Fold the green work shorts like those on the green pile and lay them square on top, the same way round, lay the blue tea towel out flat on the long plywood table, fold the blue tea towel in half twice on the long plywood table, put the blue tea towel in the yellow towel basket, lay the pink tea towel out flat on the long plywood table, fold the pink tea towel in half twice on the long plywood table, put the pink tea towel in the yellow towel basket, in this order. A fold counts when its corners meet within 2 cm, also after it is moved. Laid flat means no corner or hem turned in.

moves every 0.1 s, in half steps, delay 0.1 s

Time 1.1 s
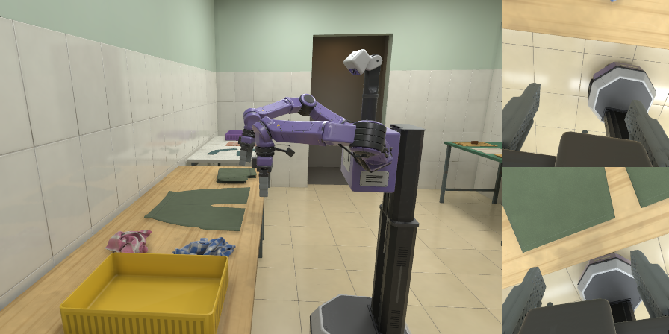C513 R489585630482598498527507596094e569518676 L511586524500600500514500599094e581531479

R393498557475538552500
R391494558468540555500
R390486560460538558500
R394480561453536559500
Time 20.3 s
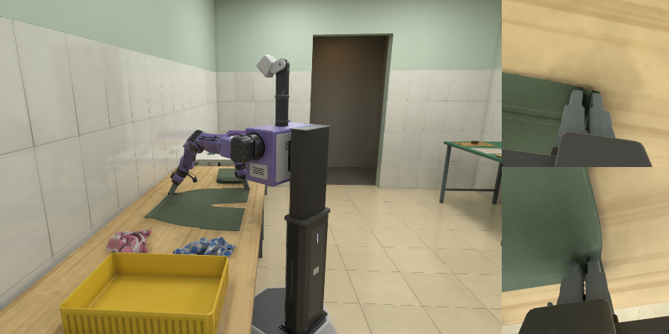C513 R492648726525597498508500600003e550556744 L379647704450587504507500600009e435559635

R501506494 L495508493
R501506492 L495506491
hold
L497506493
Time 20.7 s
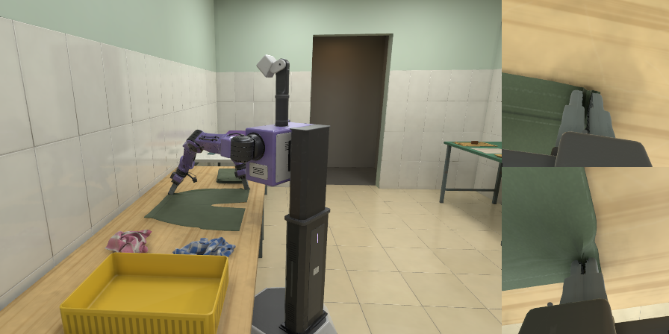C513 R492648725525597498508500600003e550556744 L379647703450587504507500600009e434558634

hold
L496508497
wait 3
R500502498500498498500 L496506497
R500496498501498496500 L496502497
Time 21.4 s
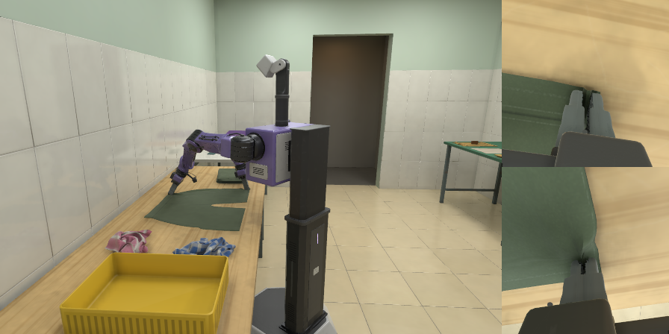C513 R492648725525597498508500600003e550556744 L379647703450587504507500600009e434558634

R500484498 L496496497
R501470496 L497488495
R499454496 L497476495500500502500
R499438494 L497466493
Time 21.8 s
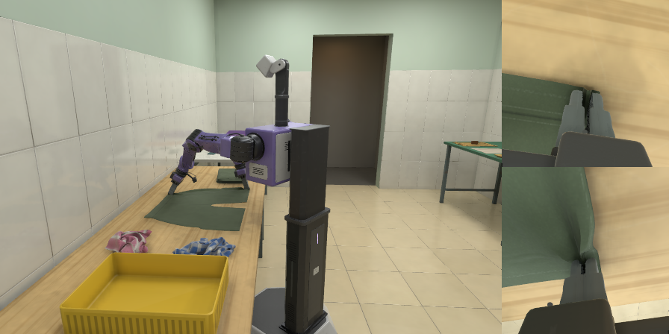C513 R492646724526596498507500600003e549555744 L379647703450587503507500600008e434557634

R500424488e514462500 L499454492
R499412482 L498448489
R498402473 L498442486
R498394467 L499440482
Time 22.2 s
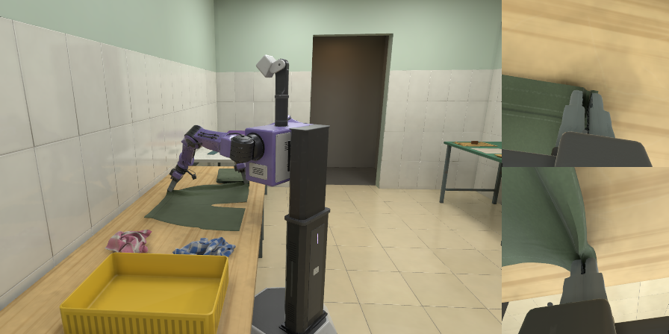C513 R491636723526596498507500600003e551549744 L378641702450586503507500600008e433551632

R497392459e506442489 L498438475
R496394451 L499438471e486446463
R496398442 L498440467
R495402436 L498442465
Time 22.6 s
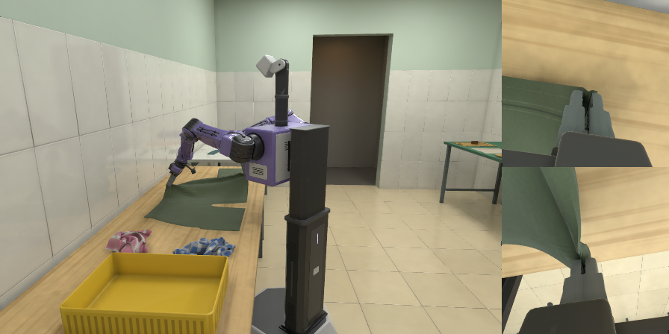C513 R491619717526597498507500600003e552540742 L378631699450586503507500600008e431543628

R496406430 L497444461
R495410424 L495446457
R496414418e481444466 L496450453
R495420412e478448464 L497454449
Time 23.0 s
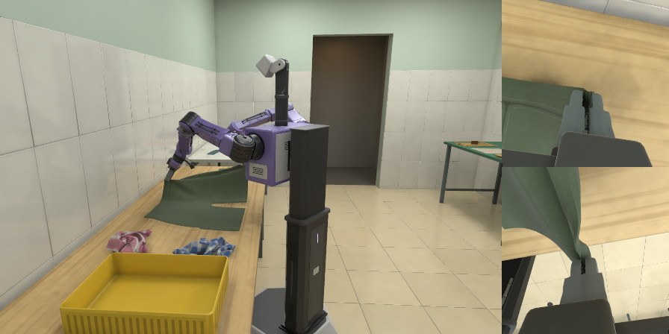C513 R490604707526596498507500600003e551530738 L378623693450586504507500600008e430535622

R494426406e474452461 L497458447
R495432402e469452456 L495460444
R493438397e465454453 L496464440
R494444393e464456449 L494468438
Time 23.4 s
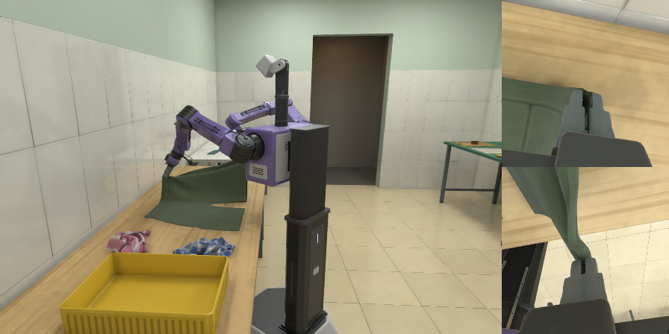C513 R489592693526596499507500600003e547522732 L377616685450586504507500600008e429528614

R493452389e460460447 L495472436
R493460387e457464444 L495476436
R493468389e457470442 L495480436
R494474393e457476442 L496484438
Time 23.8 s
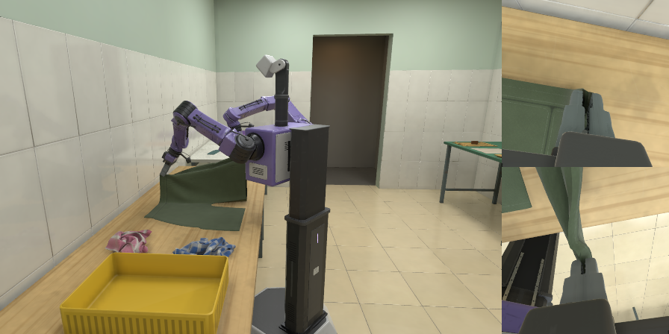C513 R487584674526596499507499600003e539514722 L376610674450586504507500600008e428521602

R494482404 L497490445
R494488414 L496492453
R496494430 L497496461
R497498445 L497498469
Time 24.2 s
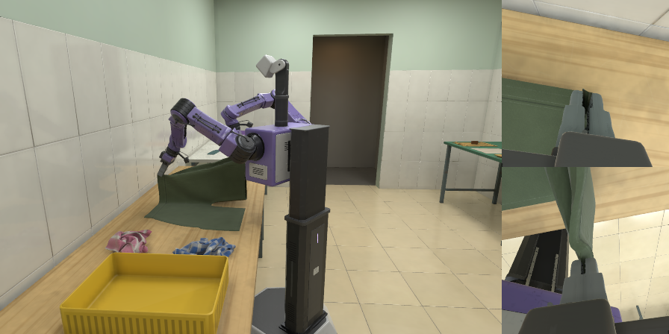C513 R486581660527596499507499600003e534511715 L376609666450586504507500600008e428520596

R499498459 L498500477
R499500471 L498498486e495502481
hold
L501500496
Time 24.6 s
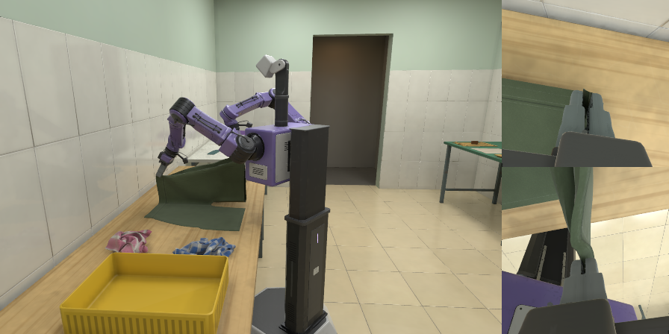C513 R486581653527596498507500600003e531510710 L375609662450586503507500600008e427519591

R500500498
hold
hold
hold
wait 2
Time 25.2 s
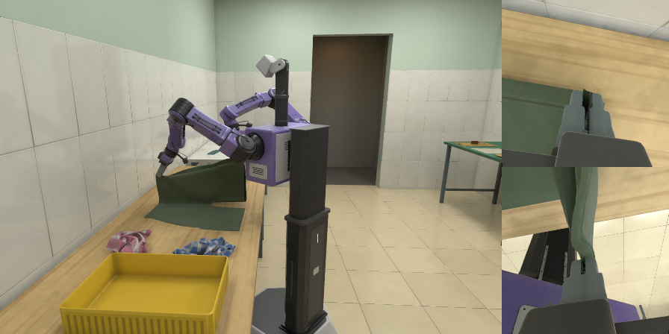C513 R486581652527596498507500600003e531510710 L375609662450586503507500600008e427519591

hold
hold
hold
hold
hold
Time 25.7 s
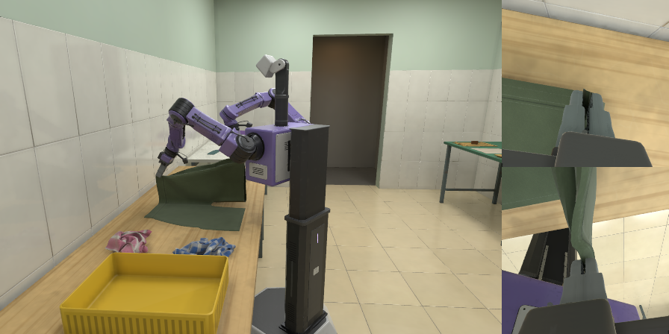C513 R486581652527596498507500600003e531510710 L375609662450586503507500600008e427519591

hold
L500500502
R502498500500502500500 B500500502
L501498504500502500500 B500500504
R502500502 L501498506 B500500506
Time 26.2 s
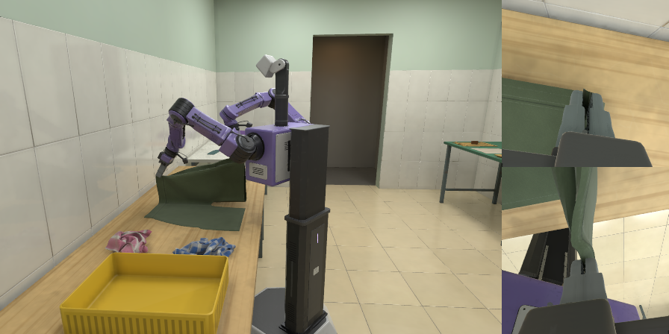C513 R486581652526596498507500600003e530510710 L375609662450586503507500600008e427519591

R504500503 L503498509 B500500507
R503500505500502500500 L504500513500502500500 B500500508
R505500507 L505500517 B500500510
R505500507500504500500 L506500521500504500500 B500500511
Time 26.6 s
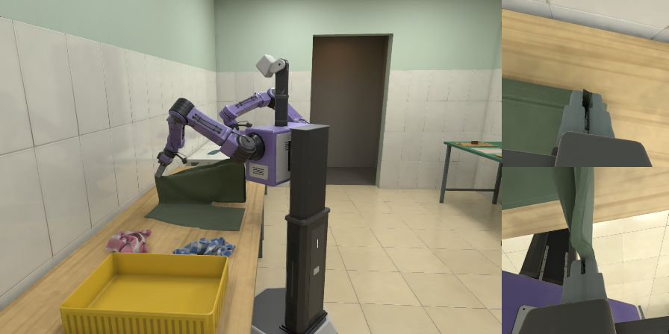C513 R485581651526596499506500600003e529510710 L375609660450586503506500600008e428519590

R507500509500504500500 L506500525500504500500 B500500513
R507498509500506500500e508504514 L507500530500506500500 B500500514
R508498512500506500500 L508500536500506500500 B500500515
R508498514500508500500 L509500542500508500500 B500500516
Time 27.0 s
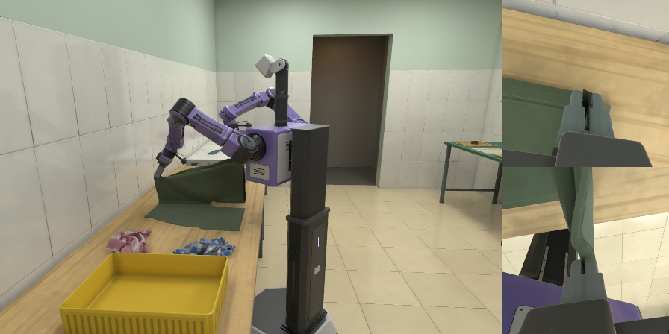C513 R485581651526596499504500600003e527510710 L374609657450587502504501600008e429520588

R509500516500508500500 L512500547500508500500 B500500517
R511500518500508500500 L512500549502508500500 B500500519
R511500518500508498500 L514498551502510500500 B500500520
R511500518500510498500 L513498553502510500500e499510532 B500500521
